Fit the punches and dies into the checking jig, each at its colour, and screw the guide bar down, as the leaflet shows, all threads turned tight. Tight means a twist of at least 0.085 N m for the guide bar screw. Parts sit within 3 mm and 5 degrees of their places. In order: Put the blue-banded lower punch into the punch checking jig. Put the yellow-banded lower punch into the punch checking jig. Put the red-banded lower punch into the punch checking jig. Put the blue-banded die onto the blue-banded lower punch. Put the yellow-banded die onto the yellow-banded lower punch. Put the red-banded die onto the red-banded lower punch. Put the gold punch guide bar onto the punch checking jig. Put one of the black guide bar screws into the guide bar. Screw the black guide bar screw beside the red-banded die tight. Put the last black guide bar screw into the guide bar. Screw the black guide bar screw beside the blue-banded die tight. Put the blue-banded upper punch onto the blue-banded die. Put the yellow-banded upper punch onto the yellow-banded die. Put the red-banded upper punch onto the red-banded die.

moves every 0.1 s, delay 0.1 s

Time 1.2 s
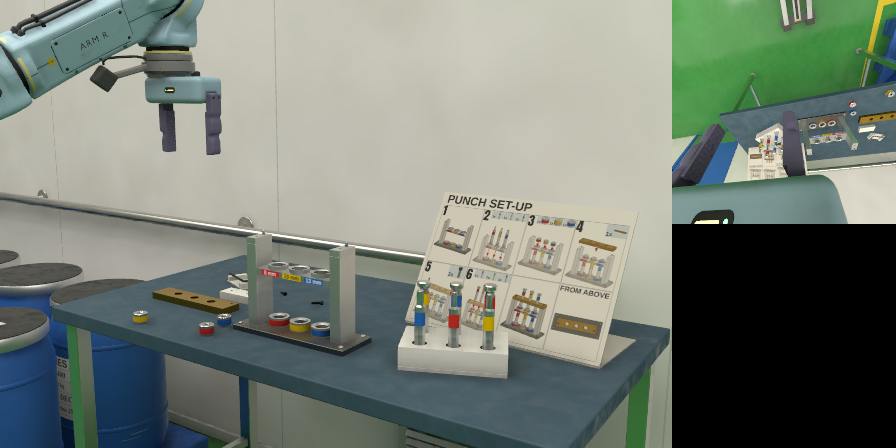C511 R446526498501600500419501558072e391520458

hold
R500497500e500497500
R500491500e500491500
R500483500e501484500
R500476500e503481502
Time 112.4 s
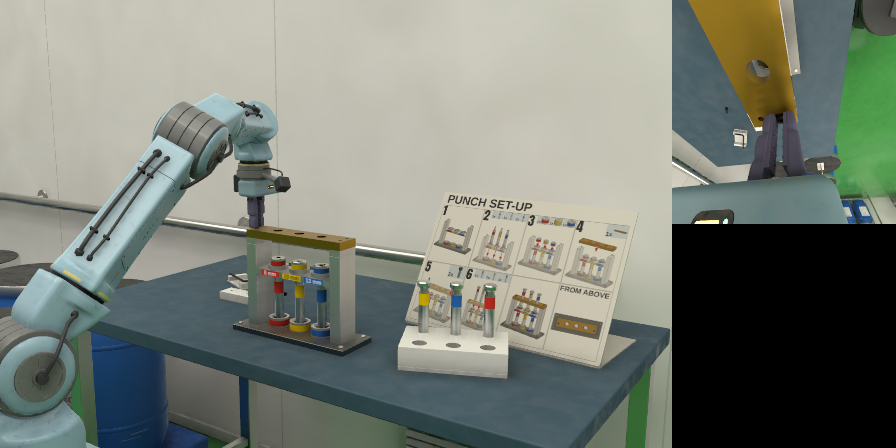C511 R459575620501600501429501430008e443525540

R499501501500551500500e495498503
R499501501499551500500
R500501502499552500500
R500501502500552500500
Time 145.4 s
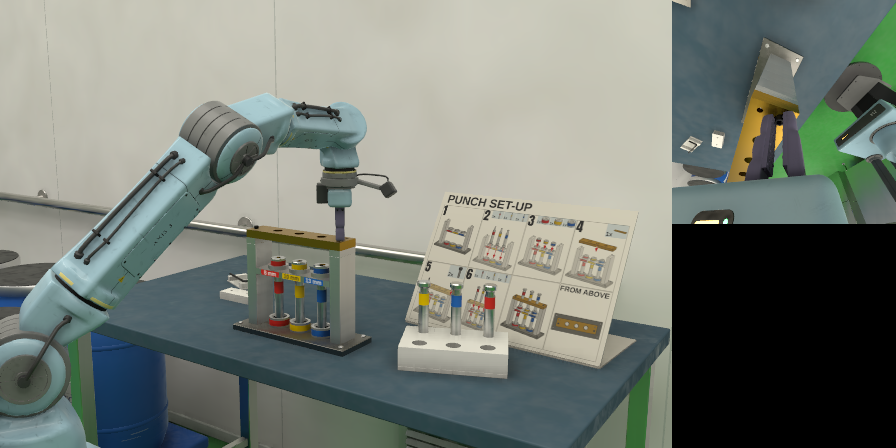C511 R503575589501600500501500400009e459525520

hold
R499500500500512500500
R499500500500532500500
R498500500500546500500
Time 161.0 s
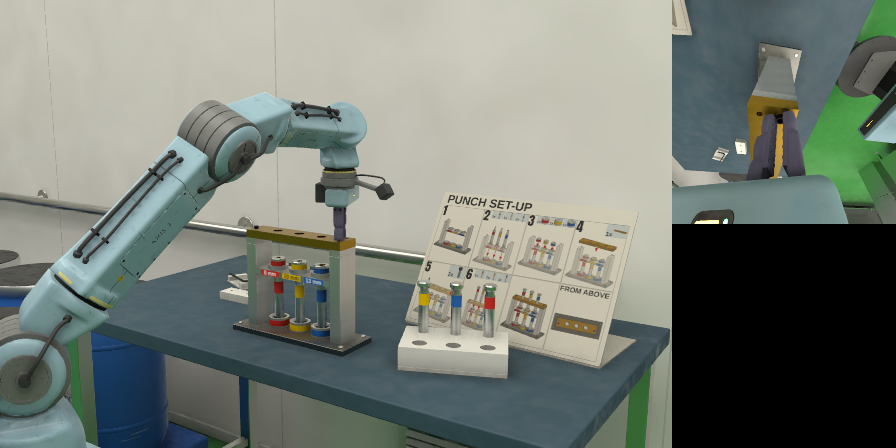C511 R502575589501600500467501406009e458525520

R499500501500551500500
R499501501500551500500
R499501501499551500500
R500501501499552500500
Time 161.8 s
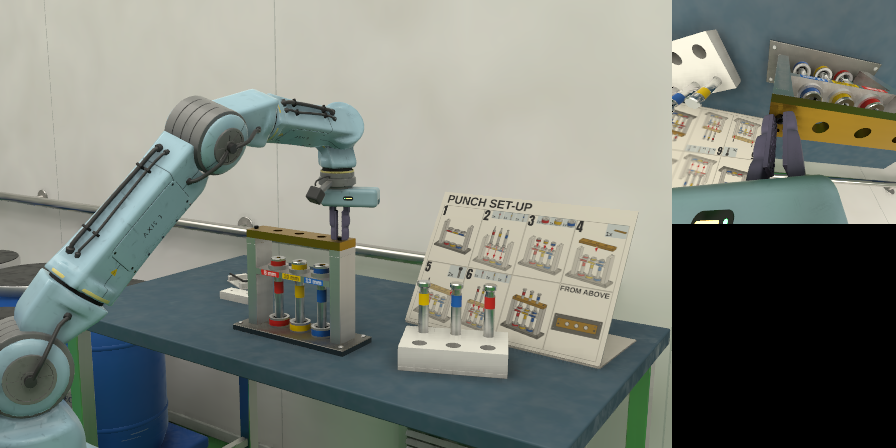C511 R502575590501600501405501530009e453523524

R502501501499554501500
R502501501500554500500
R502501500500555500500
R502501500500554500500
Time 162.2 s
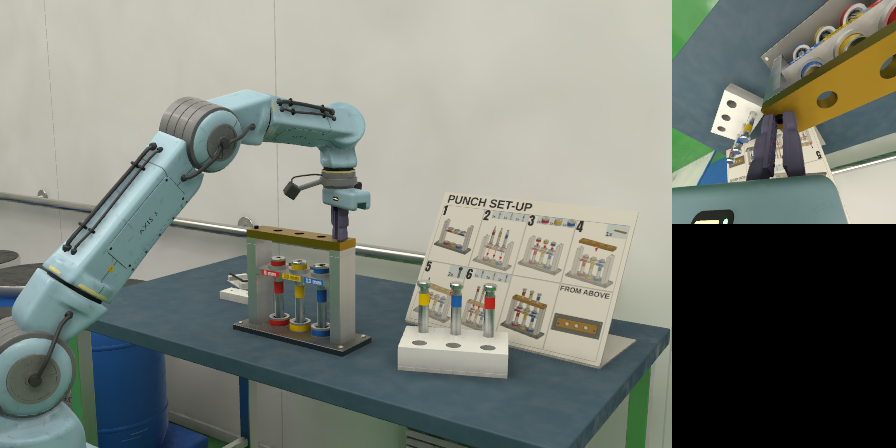C511 R502575591501600501455500589008e450523528

R502501500500553500500e497500505
R502501499500554500500
R502501499500555501500
R502501498500553501500
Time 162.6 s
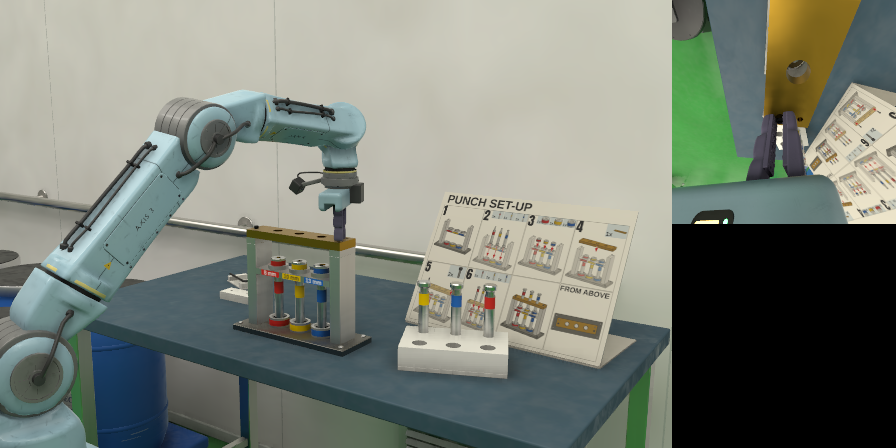C511 R503575591502600501534499594008e447522530

R501501498500553500500
R501501498500554500500
R501501498500554500500
R500501498500553500500
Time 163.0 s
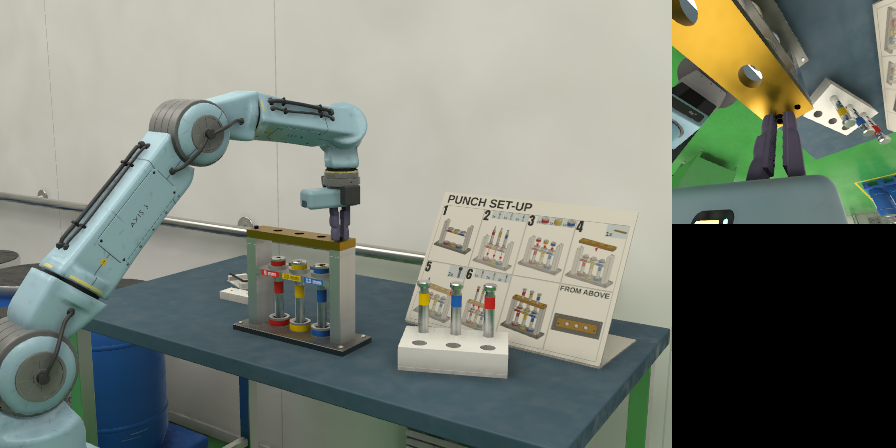C511 R504575591501600501592498540008e444522534

R500501498500554500500e495499504
R499501498500554501500
R499501498500554501500
R498501498500553500500
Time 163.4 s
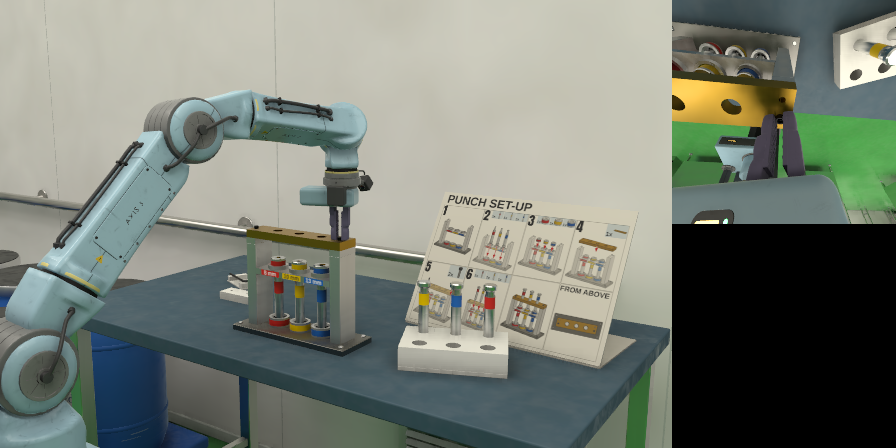C511 R504575590501600500588499452008e441522537

R498501499500550500500
R499501499500532500500
R499501500500511500500
hold
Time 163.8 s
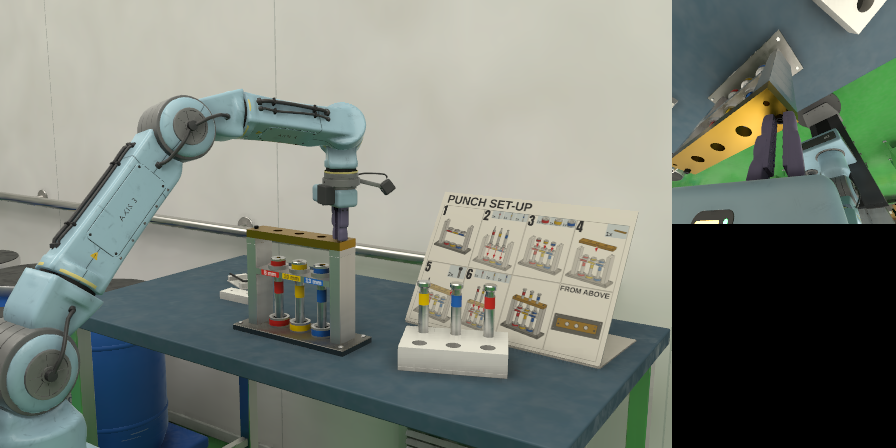C511 R503575589501600501548500412008e439522539

hold
R500500500500499500510
hold
hold
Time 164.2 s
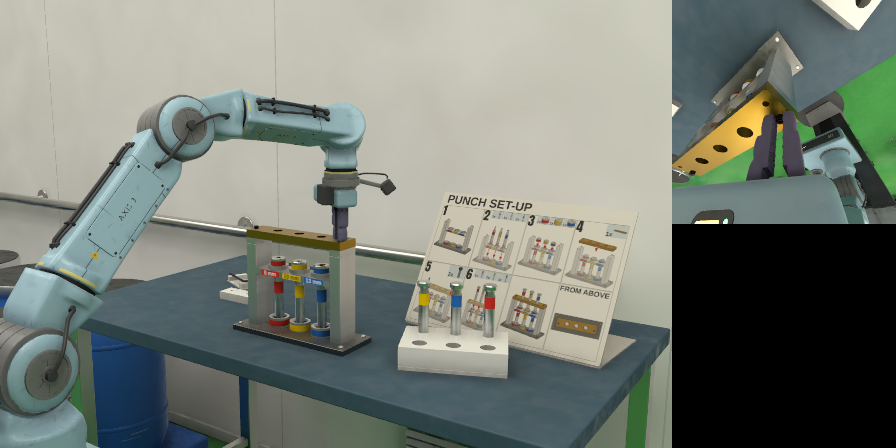C511 R503575589501600501547500412010e438522539

hold
R500500500500496500500
R501499500500478500500
R503498499500459500500
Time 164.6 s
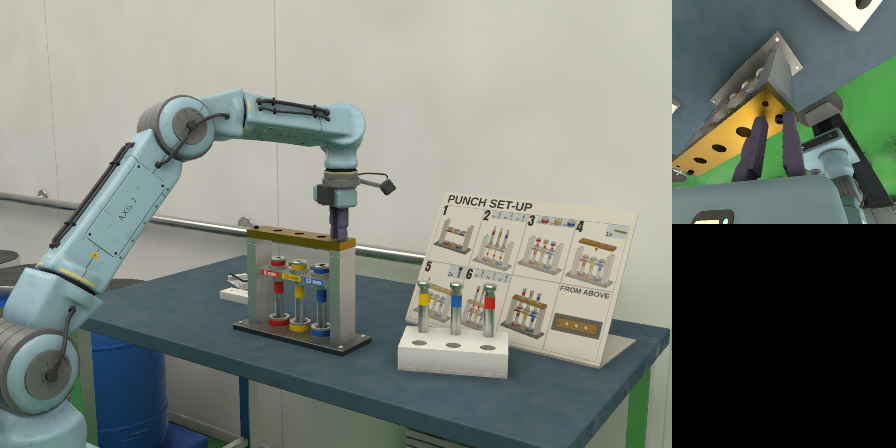C511 R503575589501600501549500413019e439522539

R504498500500450500500
R504500502500447500500
R502501504500446500500
R501500504500447500500
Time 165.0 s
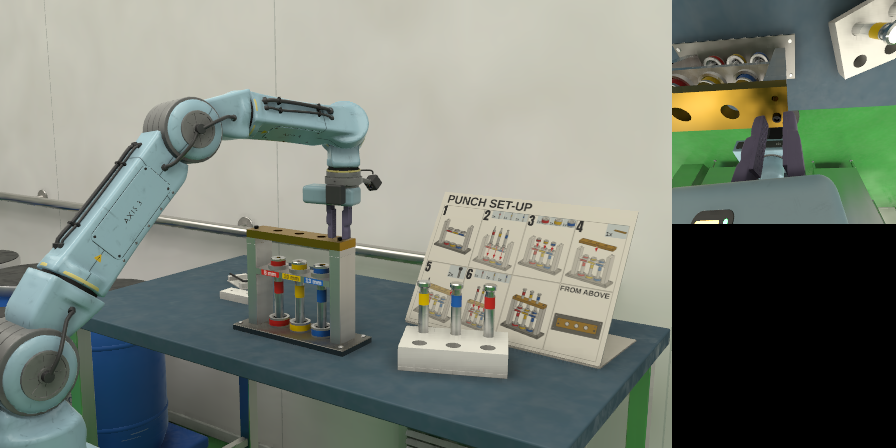C511 R505575589501600500593499464019e442522536

R500500503500447500500
R499500503500446500500
R498500503500446500500e509501493
R497500503500446500500
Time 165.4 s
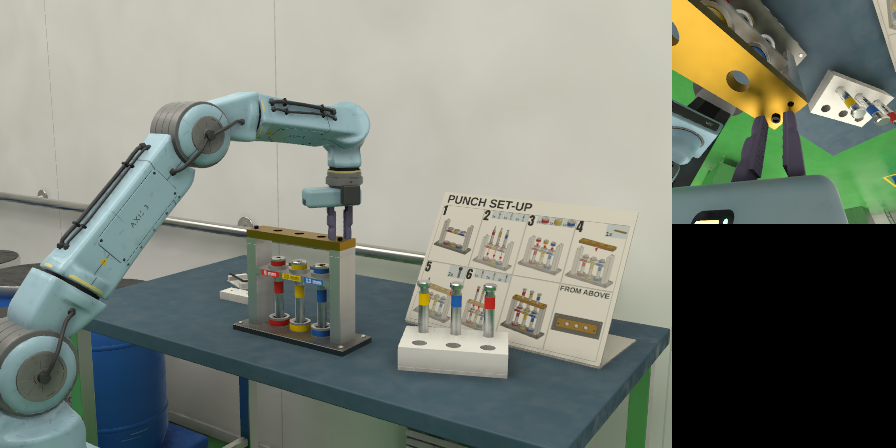C511 R504575591501600501585499552019e446523533

R498501503500446500500
R496500503500446500500
R496500501500447500500
R496500500500446499500
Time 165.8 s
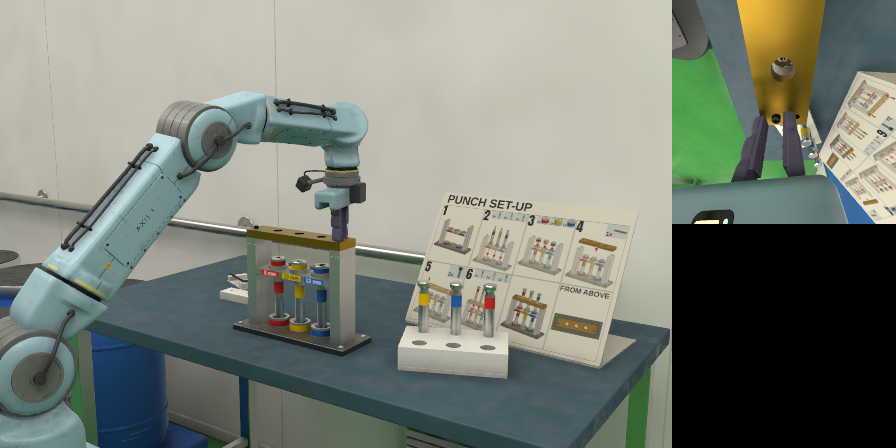C511 R503575592501600501522499598019e449523531

R497501499500446499500
R496500499500446500500
R496500498500445500500
R497500498500446500500e507500490
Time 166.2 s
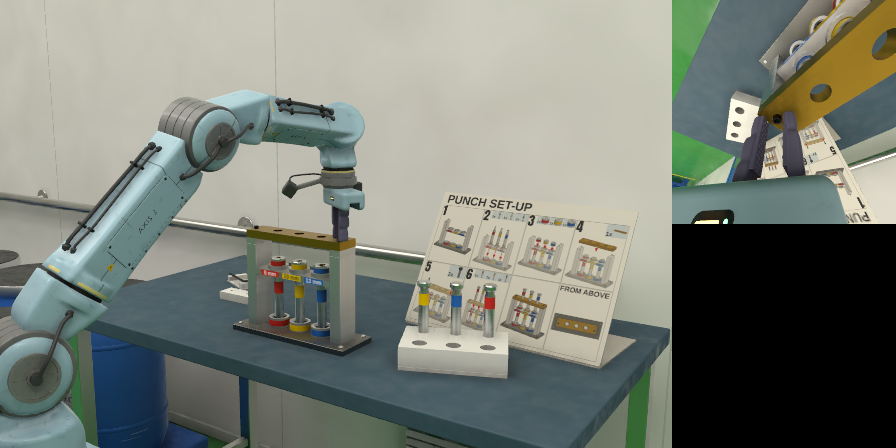C511 R502575592501600501453500588019e450523528

R498500497500446500500
R499500496500446500500
R499500496500448499500
R500500496500448500500
